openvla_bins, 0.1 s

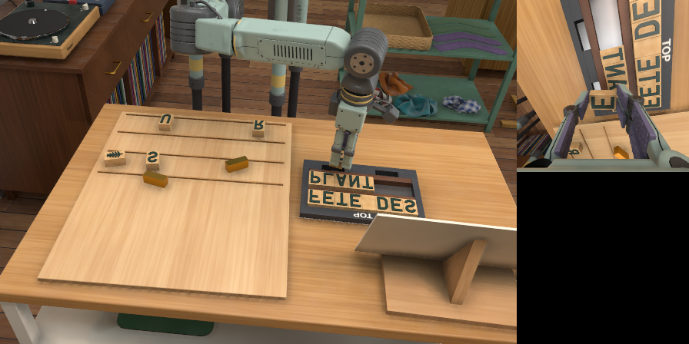R 183 -45 1064, -3 68 73, -34 68 -65, 44. Base. Camera 728, 3 -77 -64

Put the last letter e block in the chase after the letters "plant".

146 134 124 130 121 121 82 128 128 128
